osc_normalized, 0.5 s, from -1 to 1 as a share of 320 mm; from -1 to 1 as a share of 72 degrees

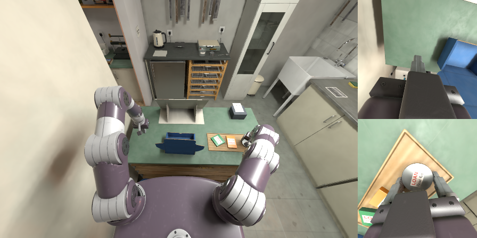R 481 -549 892, 12 -11 -99, -67 -75 0, 78. L 496 242 1052, 7 0 -100, -1 -100 -1, 0. Base. Head 0 52. Camera 20 -2 1793, 62 0 -79, 0 -100 0

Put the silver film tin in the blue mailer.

[-0.003, 0.000, 0.004, 0.000, 0.000, 0.000, -0.48, 0.000, 0.000, 0.000, 0.000, 0.000, 0.000, 0.99, 0.000, 0.000, 0.000, 0.000, 0.000]
